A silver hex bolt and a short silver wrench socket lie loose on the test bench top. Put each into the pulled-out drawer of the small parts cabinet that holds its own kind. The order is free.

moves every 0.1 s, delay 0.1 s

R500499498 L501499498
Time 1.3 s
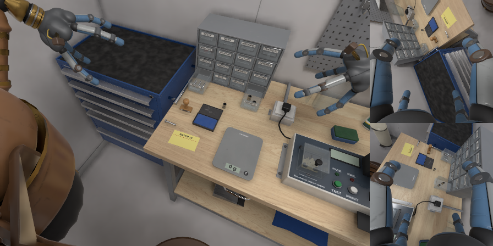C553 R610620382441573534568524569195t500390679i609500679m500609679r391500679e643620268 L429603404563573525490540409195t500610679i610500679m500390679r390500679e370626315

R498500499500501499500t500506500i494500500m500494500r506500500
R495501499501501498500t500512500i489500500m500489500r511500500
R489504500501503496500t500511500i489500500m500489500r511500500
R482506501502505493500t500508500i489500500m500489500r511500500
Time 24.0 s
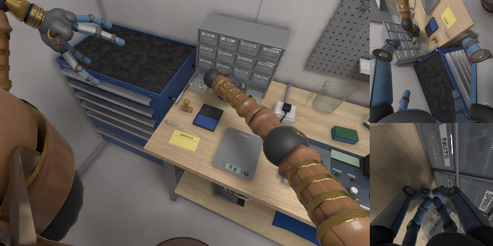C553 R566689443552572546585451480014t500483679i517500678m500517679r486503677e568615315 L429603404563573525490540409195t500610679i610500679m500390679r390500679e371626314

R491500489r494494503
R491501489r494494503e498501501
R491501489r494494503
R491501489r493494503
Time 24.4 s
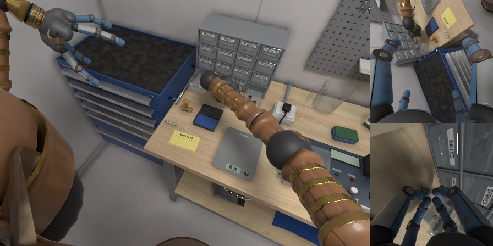C553 R562689440552572546585451480015t500483679i517500678m500517679r485501678e570617314 L429603404563573525490540409195t500610679i610500679m500390679r390500679e371626315

R491501489r493494503
R490501489r492493503
R490502489t500501500
R492502490r493493503
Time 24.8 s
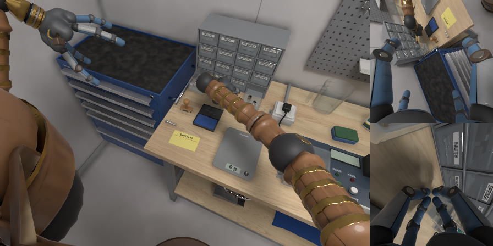C553 R558689436552572546585451480014t500483679i517500678m500517679r484501678e571620312 L429603404563573525490540409195t500610679i610500679m500390679r390500679e371626315

R493502491
R495502493r494493503
R497502495
R498500496t500498501r496493502
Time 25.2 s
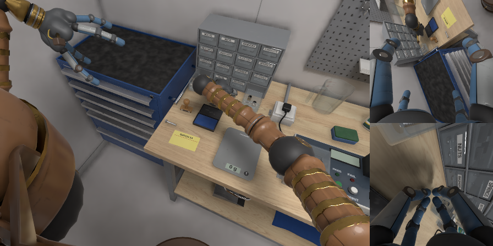C553 R555688434552572546585451480012t500485678i517500678m500517679r481501680e572621312 L429603404563573525490540409195t500610679i610500679m500390679r390500679e371626315

R499496497499500500500t500494501i503500500m500502500r495493501
R500492497498498501500t500487501i508500500m500508500r490495499
R501489497496495502500t500482500i513500500m500512500r485498498
R502489496493490503500t500489500r492504498
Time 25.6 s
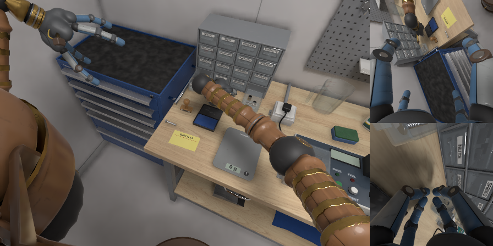C553 R555686432550573546586451484025t500476679i521500678m500521678r474494680e575621311 L430603404563573525490540409195t500610679i610500679m500390679r390500679e372626314

R500491496491487504500t500497500r499505499e517494500
R501494496491486505500r503505500e516494501
R500494496490486505500e513493501
R500494496490486505500r501501500
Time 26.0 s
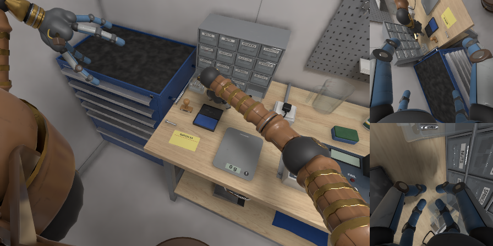C553 R554684431537582544589456507040t500470679i530500678m500529679r469499679e583619311 L429603404563573525490540409195t500610679i610500679m500390679r390500679e371626315

R500494497490486505500
R501495496489486505500
R501494496489485505500
R500494496490485505500
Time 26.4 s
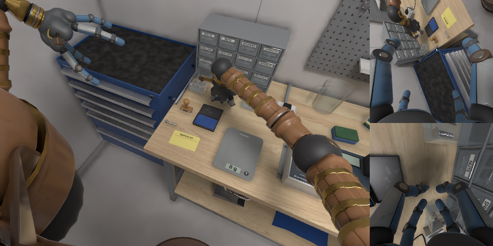C553 R554682430522591536588465534040t500470679i530500678m500529679r470500679e587616311 L429603404563573525490540409195t500610679i610500679m500390679r390500679e371626314

R500494496490486505500
R500495497490487505500
R500495497491487504500
R500496497493490503500
